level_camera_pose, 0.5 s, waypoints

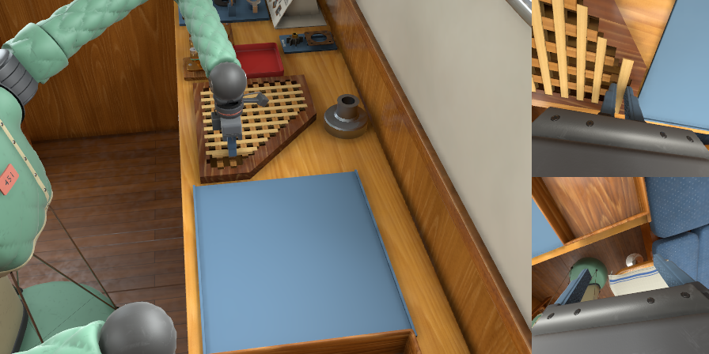R -147 797 330, 0 100 0, 2 0 -100, 110. L -86 958 1080, 1 100 0, 14 0 -99, 15. Base. Camera 1871, 0 70 71, 100 0 0
R463699332500600500502500400110 L479739520501600500514500401015 B500500500

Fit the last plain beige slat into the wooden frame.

R464699332 L474745522500600500514500401000
